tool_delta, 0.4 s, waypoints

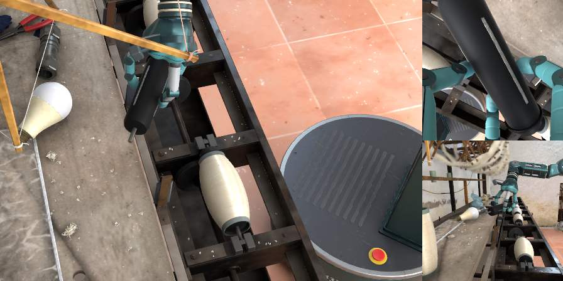R -59 999 861, -22 96 -19, -32 11 94, 54, tips 0 -33 151, 36 21 152, -27 16 151. Camera 1857, 3 80 60, 100 -4 0

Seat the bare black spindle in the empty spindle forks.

R421573512502515450485t501506498i482483493m509505499
